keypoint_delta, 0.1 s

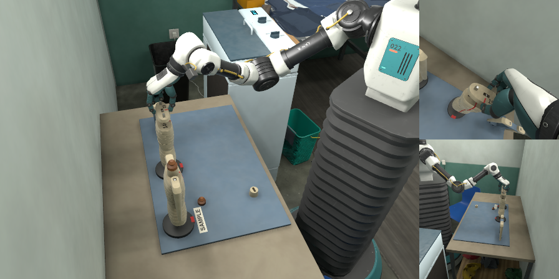R -155 683 881, -1 100 -2, -97 -1 -25, 24, tips 14 20 124, 15 72 126, 6 45 63, -10 43 56, -22 42 51. Base. Camera 979, 0 68 73, 100 0 0

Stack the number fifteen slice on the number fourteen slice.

R500504500485499497514499505t501516497i503485497m500499501r500500500l500500500 B500500500
